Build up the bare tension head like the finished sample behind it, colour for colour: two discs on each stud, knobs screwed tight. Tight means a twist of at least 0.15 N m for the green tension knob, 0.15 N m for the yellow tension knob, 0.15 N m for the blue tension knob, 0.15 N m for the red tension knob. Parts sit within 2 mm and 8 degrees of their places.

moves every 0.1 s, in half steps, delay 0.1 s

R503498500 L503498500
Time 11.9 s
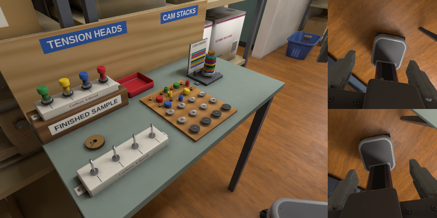C539 R623570377499600500511500599094e659453383 L594571316500600500511500599094e638461306

B502501497
B507504488
B514508475
B522511463
B529514452
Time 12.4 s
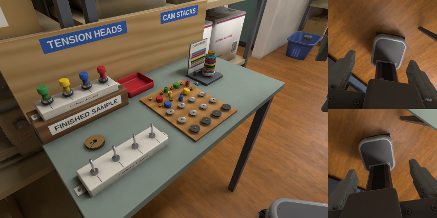C539 R621569379499600500516500599094e658453383 L590571320499600500516500599094e634461307

B535517442
B539520433
B543521426
B546522422
B548522420
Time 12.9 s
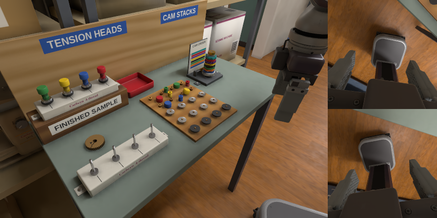C539 R611570390499600500538500592094e649453386 L567571340500600500538500592094e609461316

B548523420
R501500502 B547522421
B544521425
B541519431
B536518439
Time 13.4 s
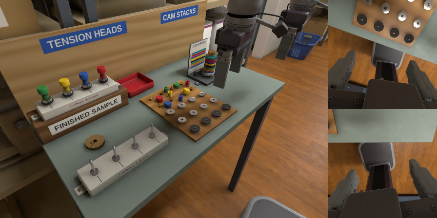C539 R602570407500600500562500578094e638453392 L546572371500600500562500578094e580461337

B531515448
B524512459
B517509471
B509506483
hold
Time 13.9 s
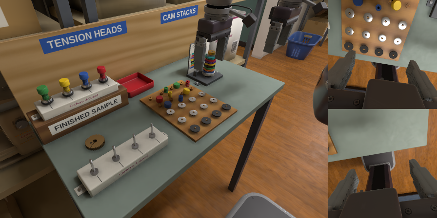C539 R600570418500600500574500568094e632453398 L539572391500600500574500568094e566461353

hold
hold
hold
hold
hold
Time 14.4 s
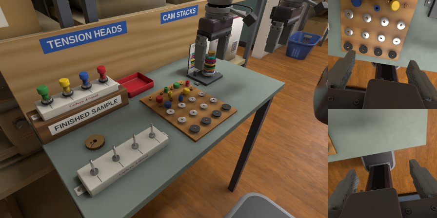C539 R601570417500600500574500567094e632453398 L540571391500600500574500567094e565461354

hold
hold
R519492513 L497512482500500500460
R537486530 L491528467500500500460
R546484539 L485542452500500500460
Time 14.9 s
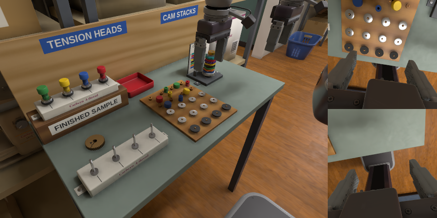C539 R603569420499600500574500567094e633453398 L539573389500600500574500567073e564461354

R542484536 L482550441500502500486
R527490523 L480558433
L478564427
L475568422
L474566424
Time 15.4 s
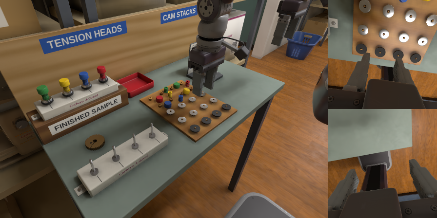C539 R609567426499600500574500567094e638451400 L533588373501600500575499567044e555467352

R502498499 L480560435
L486552451
L493540470
L498528487
L502514496
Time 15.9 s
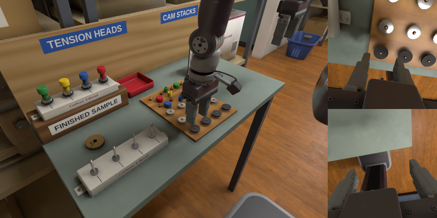C539 R609567426500600500574500567094e638451400 L529602360501600500575499567044e544477350

L503506498
L502500499
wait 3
R503498498
L504496499
hold
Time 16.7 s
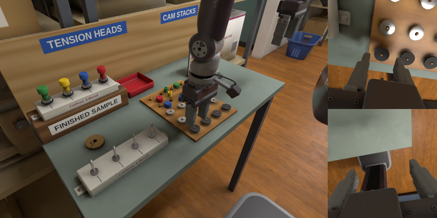C539 R609567426500600500574500567094e639451400 L529604360500600500575500567044e542479350

R503498500
hold
R502498499
L500508497
L499524496500502500500
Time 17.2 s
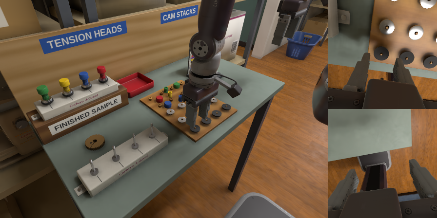C539 R610566426500600500574500567094e639451400 L529603360500600500575500567044e543478350

L498534497
L499530498
L502522499
L503514500
L503506500
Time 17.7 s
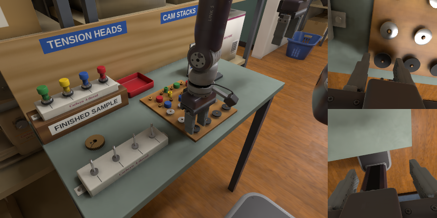C539 R609566426500600500574500567094e639451400 L528610360500600500575500566044e539485352

hold
hold
L502498499500500500484
hold
hold
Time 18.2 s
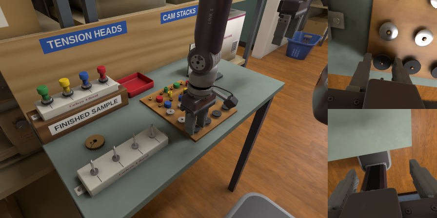C539 R609566426500600500574500567094e639451400 L528611360500600500575500566031e539486352

hold
L502492499501500502493
L502478499
L491462494500500500500
L473448490
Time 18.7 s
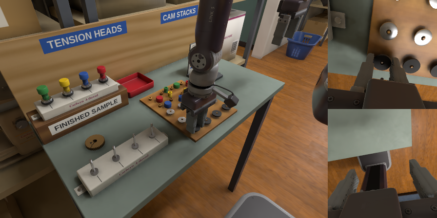C539 R609566426500600500574500567094e639451400 L528610360500600500575500566031e540484352

L451442484
L431442476
L416448473
L409456470
L414468471
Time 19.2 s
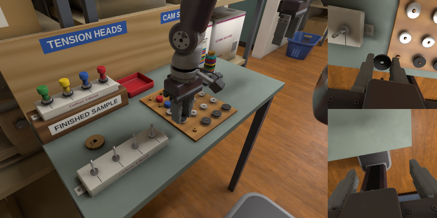C539 R610566426500600500574500567094e639451400 L514596355500600501575499566031e539475342

L424484474
L443500480
L463510487
L481510494
L493504498
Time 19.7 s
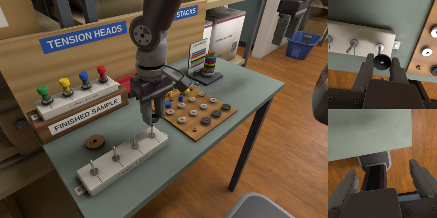C539 R609566426500600500574500567094e639451400 L497593349501600500575500566031e533478336

hold
hold
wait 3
L504500499
L506502498
hold
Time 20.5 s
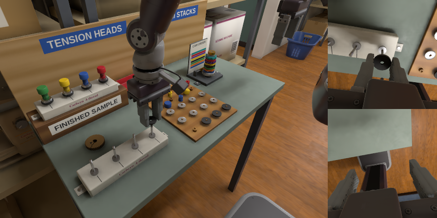C539 R609566426500600500574500567094e639451400 L496594349500600500575500566031e532479336

L502502499
L502506499
L502508499
L503510500
L503508500
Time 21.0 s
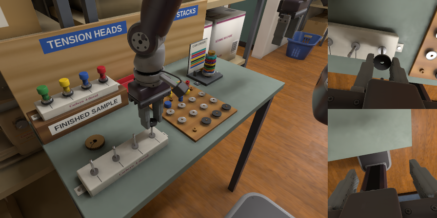C539 R609566426500600500574500567094e639451400 L496596349500600500575500566031e532480336

L503508500
L502508499
L502510499
L502510499
L503508500
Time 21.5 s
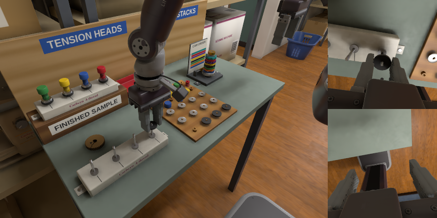C539 R609566426500600500574500567094e639451400 L496599349500600500575500566031e530482337

L503508500
L504508499
L503510498
L502510499
L502508499
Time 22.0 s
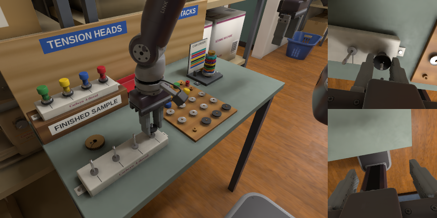C539 R609566426500600500574500567094e639451400 L496601349500600500575500566031e529484337

L503508500
L503508500
L503508500
L502508499
L502510499
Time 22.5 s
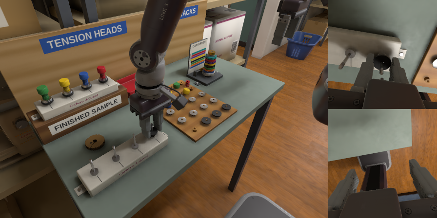C539 R609566426500600500574500567094e639451400 L496604349500600500575500566031e528486338

L502510499
L503508500
L503506500
hold
hold
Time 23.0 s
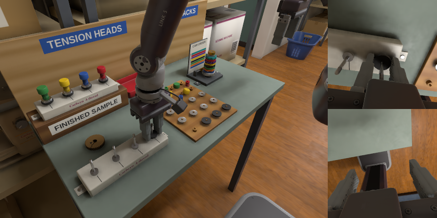C539 R609566426500600500574500567094e639451400 L496607349500600500575500566031e527488338

L502498499
hold
hold
hold
L503498500500500500511
hold
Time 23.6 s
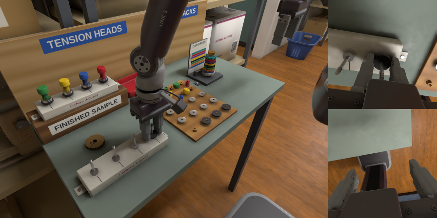C539 R609566426500600500574500567094e639451400 L496607349500600500575500566031e527488338

hold
hold
L502490499
L502468499
L506446501500500500503
L518430507
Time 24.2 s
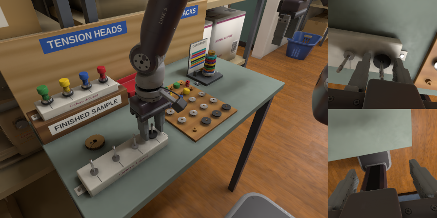C539 R609566426500600500574500567094e639451400 L496604349500600500575500566042e528486338

L539436516
L570464531
L595494542
L606512546
L606522546
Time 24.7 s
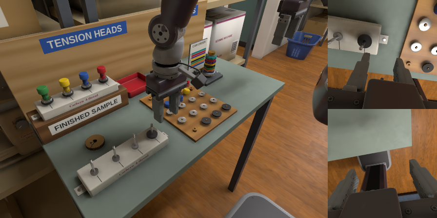C539 R609566425500600500574500567094e639451400 L509593355500600500575500566045e539475341

L606526546
L600528541
L583528536
L564528527
L542528516
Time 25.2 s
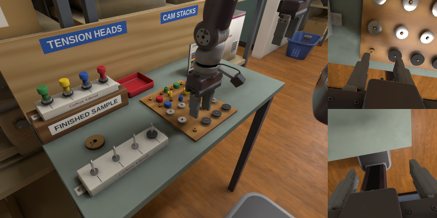C539 R610566426500600500574500567094e639451400 L533600366500600500575501566045e548476353

L521524509
L510514503
hold
hold
hold
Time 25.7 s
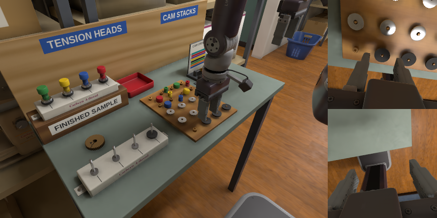C539 R609566426500600500574500567094e639451400 L539605369500600500575500566045e549480358

L502512499
L500526500
L500528500
L502522499
L503514498
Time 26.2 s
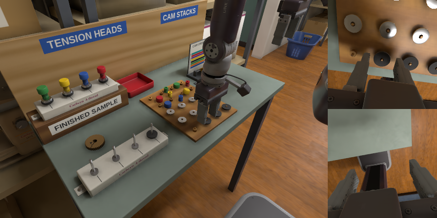C539 R609566426500600500574500567094e639451400 L539609369500600500575500566045e548483360

L502508499
hold
hold
L502498499500500500483
hold
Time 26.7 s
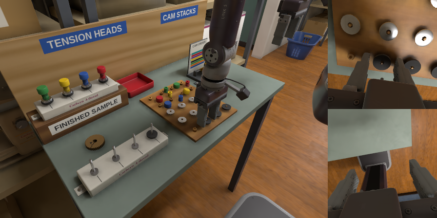C539 R610566426500600500574500567094e639451400 L539612369500600500575500566045e547486360

hold
hold
L500496497501500502493
L500484497
L498470497
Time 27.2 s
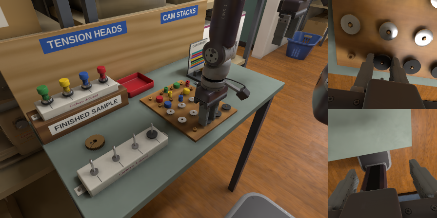C539 R610566426500600500574500567094e639451400 L539611369500600500575500566031e547485360

L479458488
L457452475
L434454461
L417458451
L408462449
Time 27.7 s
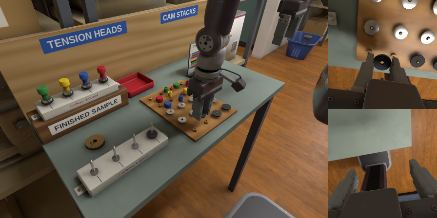C539 R610566426500600500574500567094e639451400 L531601364500600501575499566031e546477352

L407464447
L407470447
L405476445
L404486444
L405494445
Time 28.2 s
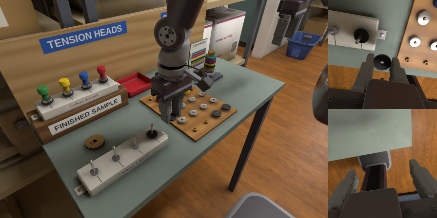C539 R609566426500600500574500567094e639451400 L507593351500600501575499566031e537475338

L416500453
L430502459
L452506471
L471508481498500501500
L489506491
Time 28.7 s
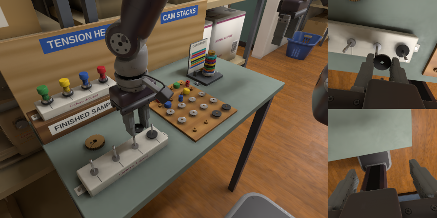C539 R609566425500600500574500567094e639451400 L487593340500600501575499566031e529481330

hold
hold
L503498500
hold
L501500502
L501502502
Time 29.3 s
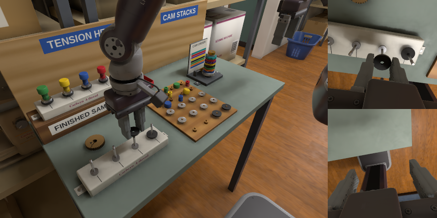C539 R609566426500600500574500567094e639451400 L485594339500600500575500566031e527482329

L503504500
L503506500
L502508499
L502508499
L504508499
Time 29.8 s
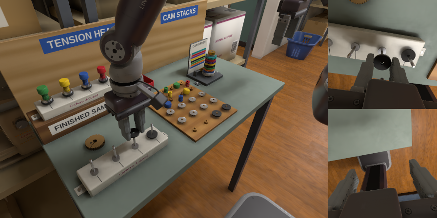C539 R609566426500600500574500567094e639451400 L485596339500600500575500566031e527484330

L504512499
L500498500
L502498499
hold
hold
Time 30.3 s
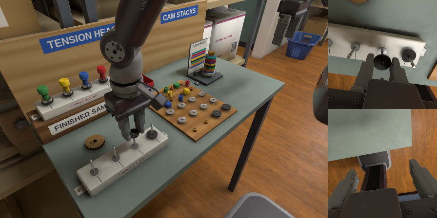C539 R609566426500600500574500567094e639451400 L485596339500600500575500566031e527484330

hold
hold
hold
L503496500
L504494499
L504492499
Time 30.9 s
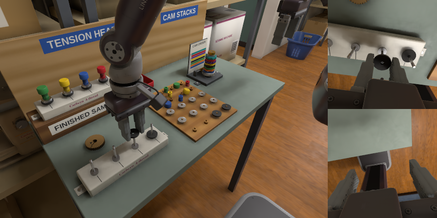C539 R609566426500600500574500567094e639451400 L485596339500600500575500566031e527484330

hold
L502500499
L502506499
L502508499
L503508500
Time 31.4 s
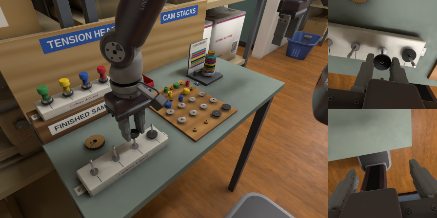C539 R609566426500600500574500567094e639451400 L485596339500600500575500566031e527484330

L503510500
L503510500
L503508500
L503508500
L502510499
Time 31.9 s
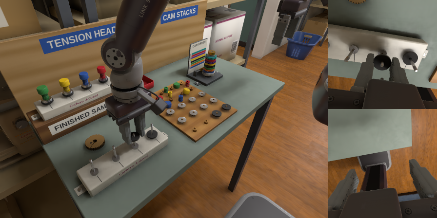C539 R609566426500600500574500567094e639451400 L485599339500600500575500566031e526486330

L502510499
L503508500
L503508500
L503508500
L502510499
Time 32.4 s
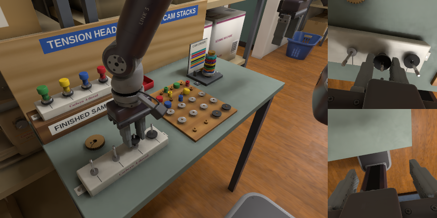C539 R609566426500600500574500567094e639451400 L485602339500600500575500566031e525488330

L502510499
L502510499
L503508500
L503508500
L503508500
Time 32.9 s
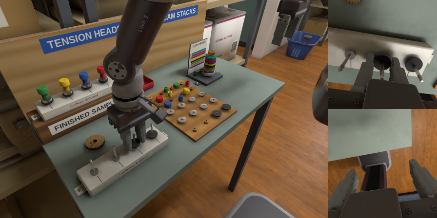C539 R609566426500600500574500567094e639451400 L485605339500600500575500566031e524490330

L503508500
L502506499
hold
hold
hold
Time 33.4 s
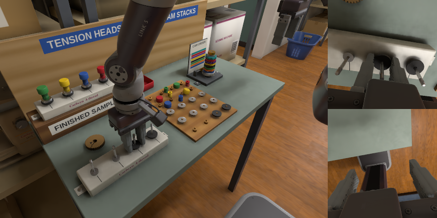C539 R610566426500600500574500567094e639451400 L485607339500600500575500566031e523492330

L503500500500500500511
hold
hold
hold
L503492498
L503474498
